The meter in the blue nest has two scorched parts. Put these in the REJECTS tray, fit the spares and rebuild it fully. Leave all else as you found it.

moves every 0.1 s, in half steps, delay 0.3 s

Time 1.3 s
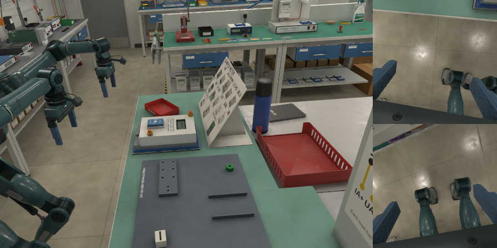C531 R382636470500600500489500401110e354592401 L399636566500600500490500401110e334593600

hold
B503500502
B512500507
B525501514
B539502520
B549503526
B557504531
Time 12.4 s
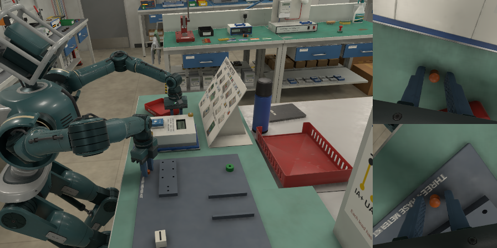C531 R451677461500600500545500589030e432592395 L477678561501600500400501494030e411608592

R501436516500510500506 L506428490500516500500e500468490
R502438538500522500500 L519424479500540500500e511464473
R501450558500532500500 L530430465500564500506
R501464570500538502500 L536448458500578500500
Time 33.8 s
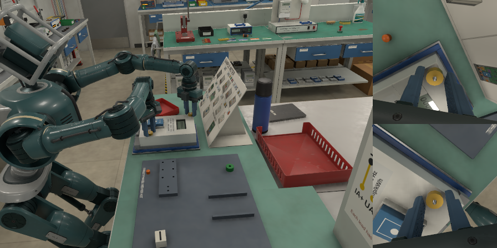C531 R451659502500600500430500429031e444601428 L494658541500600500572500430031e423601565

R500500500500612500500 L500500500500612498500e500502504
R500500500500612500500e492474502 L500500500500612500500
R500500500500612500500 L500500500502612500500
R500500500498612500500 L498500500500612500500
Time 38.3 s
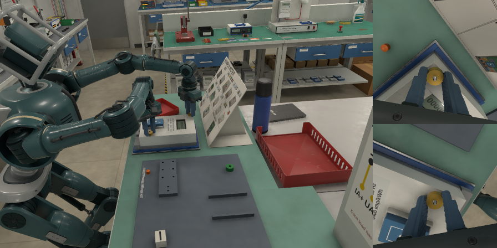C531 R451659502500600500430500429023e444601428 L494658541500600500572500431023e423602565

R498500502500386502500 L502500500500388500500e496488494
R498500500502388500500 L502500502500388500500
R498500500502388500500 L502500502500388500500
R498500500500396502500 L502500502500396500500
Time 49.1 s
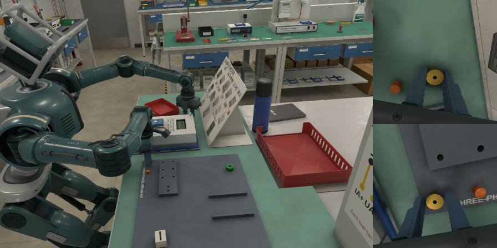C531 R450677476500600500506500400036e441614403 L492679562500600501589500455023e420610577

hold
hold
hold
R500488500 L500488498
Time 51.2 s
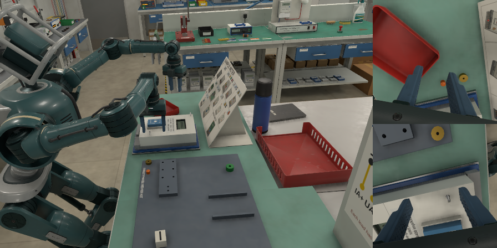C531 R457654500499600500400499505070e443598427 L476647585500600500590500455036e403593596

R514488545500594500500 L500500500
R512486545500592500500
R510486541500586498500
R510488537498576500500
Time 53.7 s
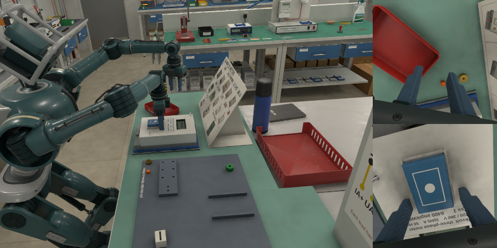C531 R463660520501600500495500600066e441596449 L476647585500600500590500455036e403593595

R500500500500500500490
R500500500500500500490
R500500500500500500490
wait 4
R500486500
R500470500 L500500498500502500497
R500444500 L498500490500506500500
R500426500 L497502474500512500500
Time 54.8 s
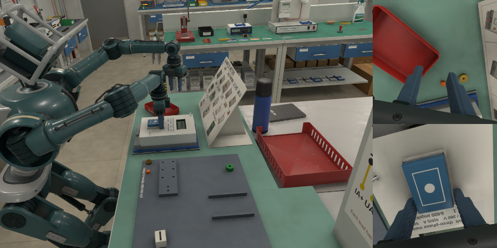C531 R463660520501600500495500600055e441596449 L476647585500600500590500455036e403593595

R502416500 L494506450500524500500
R502420496 L491510428500534500500
R507434478 L490512413500540500500e511494485
R514452459 L491510405500544500500e515490477
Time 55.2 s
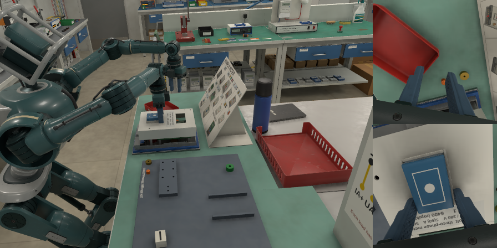C531 R463650520501600500495500600055e439592449 L476647583500600500588500452033e403593595

R525480431 L491510403500546500500e519492473
R534500410 L491512403498546500500e521498471
R539512396 L491514403498546500500e524500467
R539514394 L491512403500546500500
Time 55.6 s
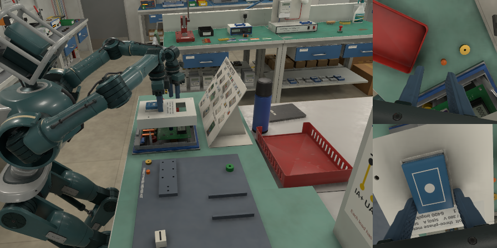C531 R464636516501600500495500600055e438586446 L475649566500600500571500430033e405592592

R539514394e498506414 L491510403500546500500
R541514394e492506418 L491510405500546500500
R539514396 L490510409498542500500
R539514394 L490512417498538500500
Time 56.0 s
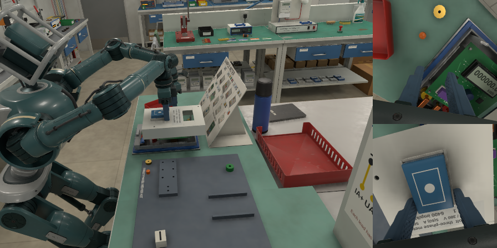C531 R472638496501600500495500600055e439587428 L473652546500600500544500410033e410592585

R539514396 L493508440500528500500
R539514396 L496504464500518500500
R539514396500500498500 L499500484
R539514394
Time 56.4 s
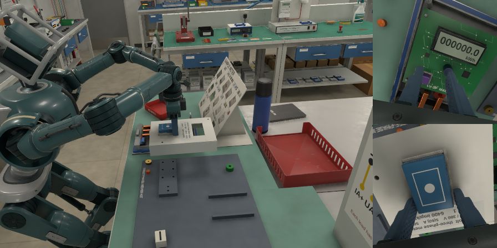C531 R481641474501600500495500600055e438589412 L472654527500600500514500401033e416593576

R539514394 L500500500500500500500
R539514396e484514461
R539514396e486512467
R539514396e489514473
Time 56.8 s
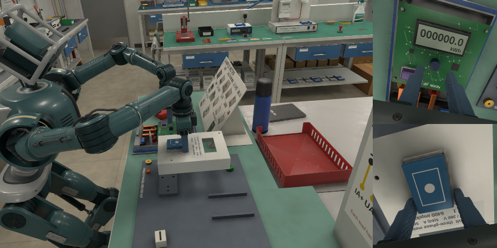C531 R489644452502600500495500600055e435594399 L471654522500600500506500400033e418594573

R539514394
R539514396
R539514398500498498500
R537516400
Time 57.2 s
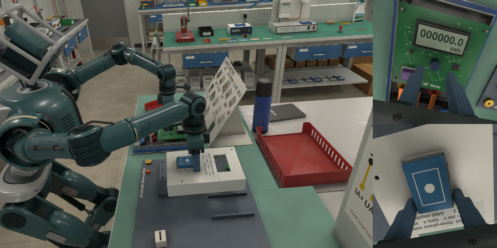C531 R497648430501600501495500600055e432597392 L471654522500600500506500400033e418594573

R530528419
R521538447
R511540473
R504536490
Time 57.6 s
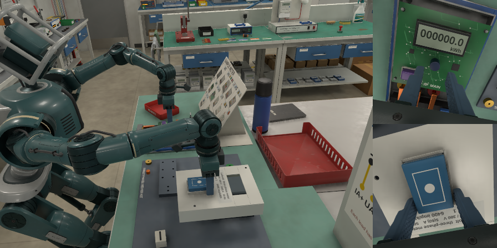C531 R505651408502600501494499600055e432602390 L471654522500600500506500400033e418594573

R502534498
R500532500
R500528500
R500522502
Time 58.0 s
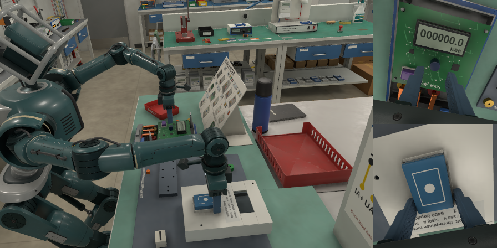C531 R508660400502600500494500600055e433606390 L471654522500600500506500400033e418594573

R500512502
hold
hold
R500502500500502500515 L500512500
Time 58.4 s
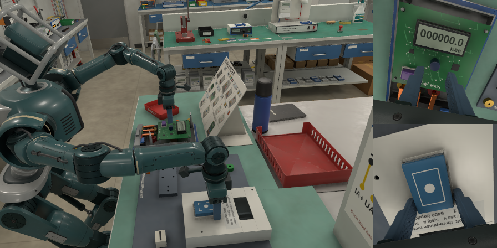C531 R509666400502600500494500600055e433608389 L471654522500600500506500400033e418594573

R500500500 L500524500
L500536500e504510500
L500542500500502500500e504512500
L500540500
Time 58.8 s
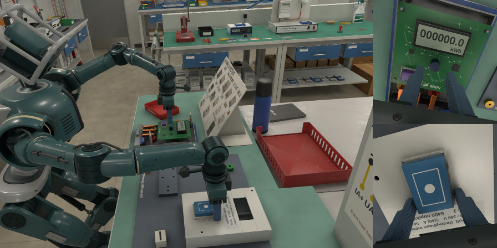C531 R508666400501600499494501600063e434609390 L471656522500600500506500400033e418594573

L500532502
L502516500
hold
hold
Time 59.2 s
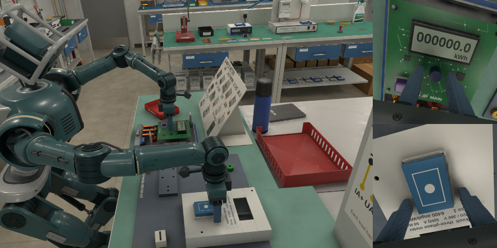C531 R508666400502600500495500600070e433608390 L471664523500600500505500400033e419597573

L500498500500500500467
hold
hold
L500500500
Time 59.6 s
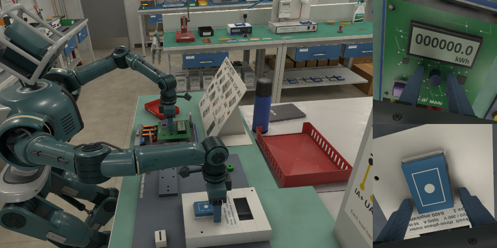C531 R508666400502600500495500600070e433608390 L472665523500600500505500400033e419598573

hold
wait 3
R500488500 L500486500
R500472500 L500470500
R498448502500498500500 L500446500
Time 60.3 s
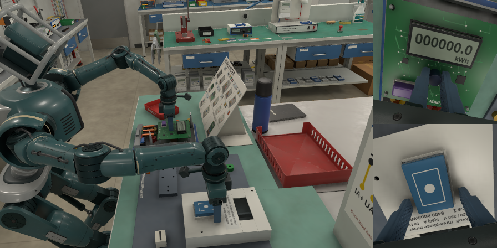C531 R508666400502600500495500600070e433608390 L472665523500600500505500400017e419598573

R496434508500492500500 L500430502
R487436527500480500500 L502420510500498498500e486462499
R476452551500464500460e486470493 L503426524500494500500e482464507
R465474570500450500460 L505450554500488500500e479478525
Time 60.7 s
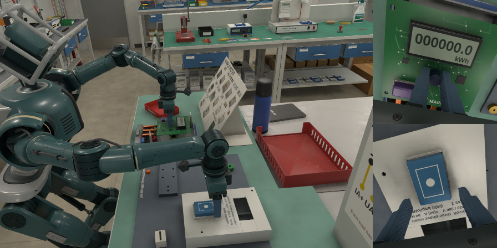C531 R508659401502600500493500600070e433606390 L472658523500600500505500400017e418596573

R460490584502440500460 L510474585500484500500e476494545
R456500590502436500500 L511490605500480500500e471502555
R456500592500434500500 L511496613500478500500e469504555
R454500592500432502500 L510498615502478500500
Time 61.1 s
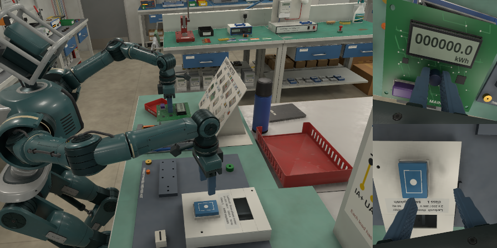C531 R502650412502600500466501594051e431601389 L472645530500600500511500401017e415589576

R455500592500434502500 L510500615502478500500
R456502590502434502500 L510500615500478500500
R456500590502434500500 L510500617500478500500e474510537
R456500592502434500500 L510498615502478498500e479506529
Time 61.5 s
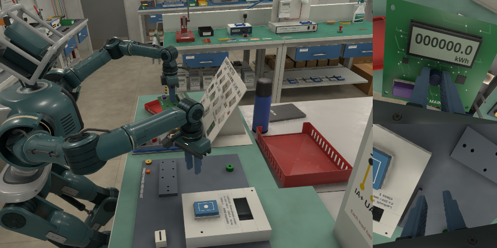C531 R493650431501600501426500567025e430599388 L474644554500600500526500403017e409590587

R454500592500434500500 L510498615502478498500e483508523
R454500592500434500500 L510498615500478500500e489512515
R456500590500434500500 L510500615500478500500
R456500590500436502500 L511500611502478498500
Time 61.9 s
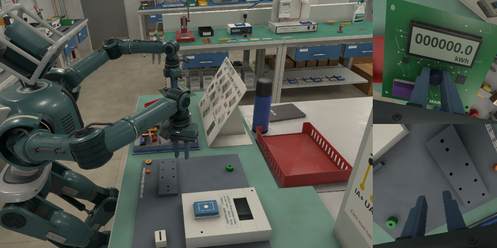C531 R484650450501600502403500525025e433599392 L476644578500600500541500409017e404593594

R456500590500434500500e521492553 L509504609502478498500
R456500590500434500500e519490557 L509514599502482500500
R456500590500434500500 L508528582502484500500
R456500590500436500500 L507542558502488500500
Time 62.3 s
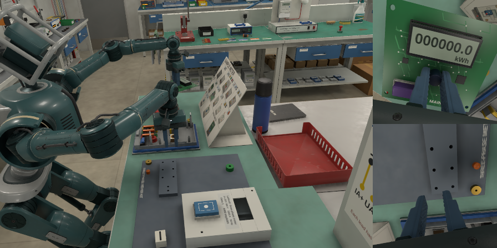C531 R474650469500600501402500478025e437598401 L477645601500600500555499417017e403596597

R456500590500434500500 L504548540502492500500
R456500590500434500500 L503546522
R458500590500434500500 L503544512500498498500
R456500590502434498500 L502540506
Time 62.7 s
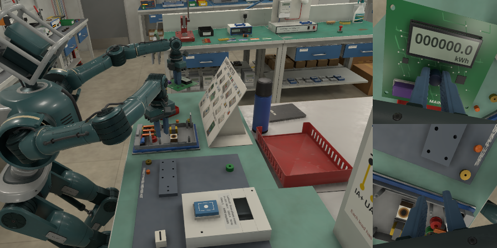C531 R465650488500600500424500435025e441597414 L478651617500600500564500423017e407602595

R456500592502434498500 L500536504
R456502590500436500500e496500584 L500534502
R458508584500440500500 L500532500
R467528566500452498500 L500534500
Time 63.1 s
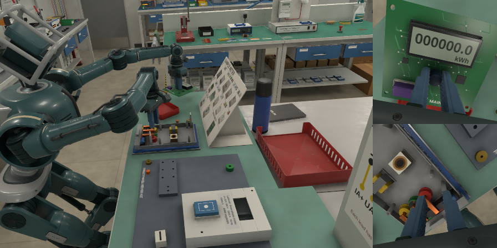C531 R455650506501600500462501407025e443597430 L479660619500600500565500424017e408607596

R478546547500466498500 L500532498e500508502
R489546523500482500500 L500532498e502506500
R496534508 L500530498
R500518500 L500532500
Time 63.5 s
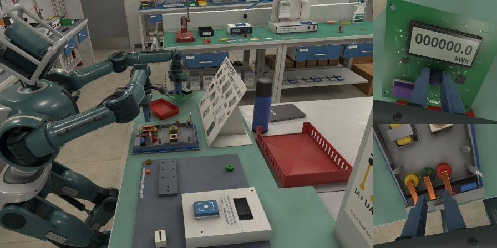C531 R448654522501600500501500400025e442599446 L478668620500600500565500424017e407610597

L500532500
L500530502
L500522500
L500512500
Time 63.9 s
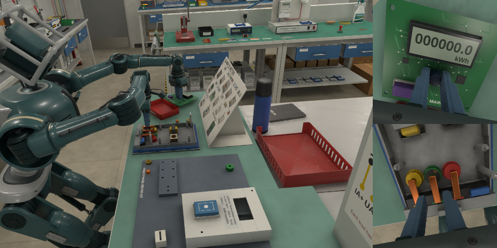C531 R447660524501600500506500400025e443603450 L479675619500600500565500424017e408613597

L500504498
R500502500
hold
hold
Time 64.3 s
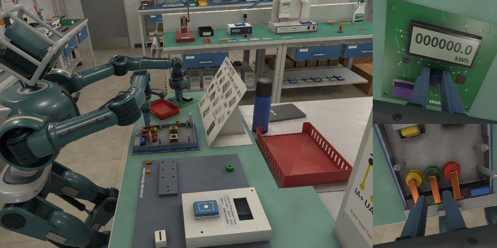C531 R447660524501600500506500400025e443603450 L478678620500600500565500424017e408615596

hold
R502510500 L500504500500500500517
R504522500 L500502500
R504536500500502502500
R502544500
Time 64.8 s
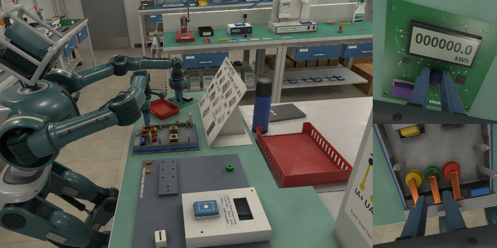C531 R447660524501600500506500400025e443603450 L478678620500600500565500424017e408615597

R502540498
R500530500
R500514500
hold
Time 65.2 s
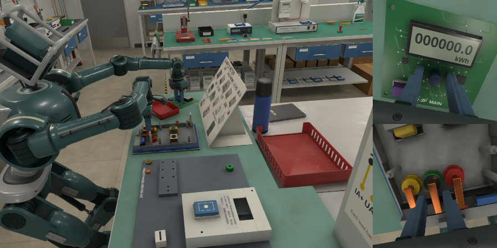C531 R447668524500600500505500400025e443607450 L478678620500600500565500424034e408615597

hold
R500500500500500500475
hold
hold
hold
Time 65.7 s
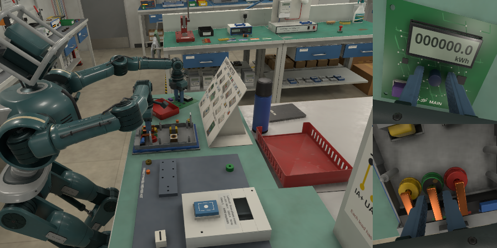C531 R447671524500600500505500400025e444609450 L478678620500600500565500424034e408615597

hold
hold
hold
hold
